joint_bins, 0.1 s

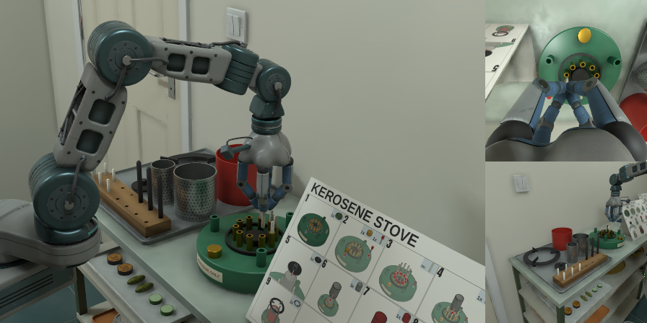R joints 75 -48 18 94 0 68 -60, 456 -339 172, 0 0 -100, 84 54 0, 3, tips 0 -10 157, 11 0 157, 0 11 157, -10 0 157. Torso joints 577. Camera -439 -1031 752, 70 59 -40, 65 -76 2

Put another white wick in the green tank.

129 127 130 132 128 122 128 0 128 128 128 128 128 128 128 128 128 128 128 128 128
